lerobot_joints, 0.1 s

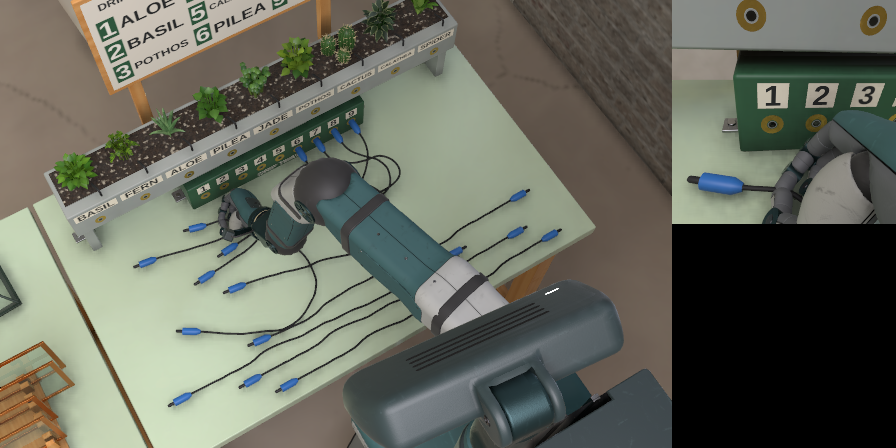R joints -14 85 82 -36 52, 661 185 -2, 23 55 -80, 90 -43 -3, 0, tips 18 39 105, 19 50 107, 7 44 71. Torso joints 781. Base. Camera -135 363 1684, 36 -20 -91, -50 -87 -1
{"j1.pos": -13.8, "j2.pos": 85.1, "j3.pos": 81.9, "j4.pos": -35.7, "j5.pos": 52.4, "grip.pos": 0, "thumb_x.pos": 18.1, "thumb_y.pos": 39.4, "thumb_z.pos": 105.0, "index_x.pos": 19.5, "index_y.pos": 49.6, "index_z.pos": 106.9, "middle_x.pos": 6.7, "middle_y.pos": 43.5, "middle_z.pos": 71.4, "t1.pos": 781.4, "forward.pos": 0.0, "left.pos": 0.0, "turn_left.pos": 0.0}

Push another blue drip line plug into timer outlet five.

{"j1.pos": -13.8, "j2.pos": 85.1, "j3.pos": 81.9, "j4.pos": -35.7, "j5.pos": 52.3, "grip.pos": 0, "thumb_x.pos": 18.9, "thumb_y.pos": 48.6, "thumb_z.pos": 100.2, "index_x.pos": 21.3, "index_y.pos": 40.5, "index_z.pos": 101.3, "middle_x.pos": 6.6, "middle_y.pos": 43.5, "middle_z.pos": 69.0, "t1.pos": 781.4, "forward.pos": -0.1, "left.pos": 0.0, "turn_left.pos": 0.0}
